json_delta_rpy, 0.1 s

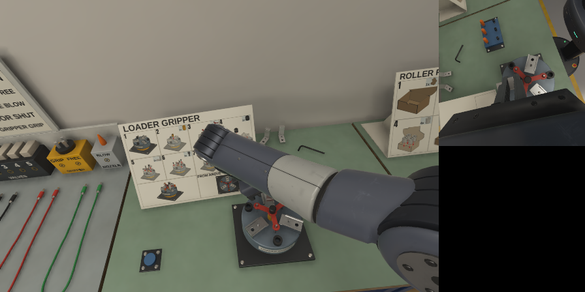R 478 246 183, 1 -56 -83, -100 -3 1, 12. Base. Camera 173 343 683, 69 4 -72, -4 -99 -10

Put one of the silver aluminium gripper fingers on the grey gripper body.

{"arm": {"position": {"x": -0.1, "y": -0.3, "z": -2.0}, "grip": 0.06}}
